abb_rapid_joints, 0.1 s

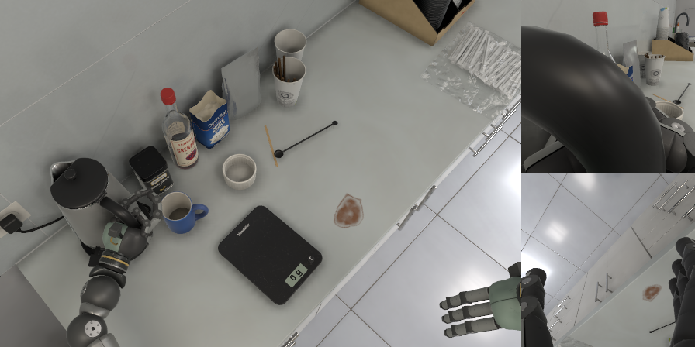R joints 156 6 -127 87 -73 67 68, 484 -55 329, 0 0 -100, 0 100 0, 126, tips 0 -75 145, 23 74 147, 0 74 147, -23 74 147. L joints 45 51 3 50 -48 17 114, 775 599 203, 96 -28 6, -27 -95 -16, 0, tips 0 14 139, 23 37 46, 0 6 145, -23 40 38. Torso joints 622. Camera 322 335 1160, 47 1 -89, 1 -100 0
T_ROB_R: MoveAbsJ [156.2,6.0,-127.2,86.6,-73.1,66.6,67.7], vmax, fine, tool0;
T_ROB_R: g_MoveTo 126.1;
T_ROB_R: Set_thumb [0.0,-75.3,145.1];
T_ROB_R: Set_index [23.0,73.6,146.7];
T_ROB_R: Set_middle [0.0,73.6,146.7];
T_ROB_R: Set_ring [-23.0,73.6,146.7];
T_ROB_L: MoveAbsJ [44.8,50.7,3.5,50.4,-47.6,17.4,113.8], vmax, fine, tool0;
T_ROB_L: g_MoveTo 0.0;
T_ROB_L: Set_thumb [0.0,14.3,138.9];
T_ROB_L: Set_index [23.0,37.2,46.2];
T_ROB_L: Set_middle [0.0,6.1,144.9];
T_ROB_L: Set_ring [-23.0,39.6,37.5];
Set_torso [622.2];

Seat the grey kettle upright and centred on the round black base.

T_ROB_R: MoveAbsJ [156.3,6.4,-126.9,87.0,-73.1,66.4,67.9], vmax, fine, tool0;
T_ROB_L: MoveAbsJ [43.4,50.7,2.5,50.0,-46.9,18.5,110.7], vmax, fine, tool0;
T_ROB_L: Set_thumb [0.0,-5.1,132.2];
T_ROB_L: Set_index [23.0,-8.8,19.5];
T_ROB_L: Set_middle [0.0,-2.0,22.2];
T_ROB_L: Set_ring [-23.0,-10.6,17.6];
